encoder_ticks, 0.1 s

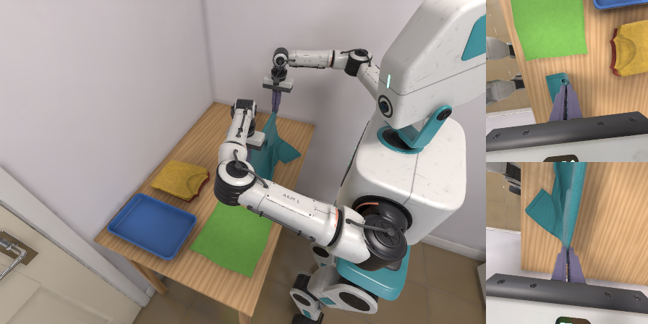R joints 101 49 -103 72 -82 88 -77, 550 -368 964, 0 0 -100, 99 16 0, 4. L joints 100 12 -98 80 101 -86 -14, 488 18 963, 0 0 -100, 99 16 0, 3. Torso joints 366. Base. Camera 160 555 1662, 36 -57 -74, -85 -52 -1
3199,2606,882,2868,1116,3055,1171,4,3183,2185,934,2960,3193,1070,1889,3,366,0,0,2048

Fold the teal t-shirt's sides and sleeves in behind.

3188,2594,881,2850,1112,3044,1166,0,3175,2184,930,2948,3184,1076,1879,0,366,0,0,2048
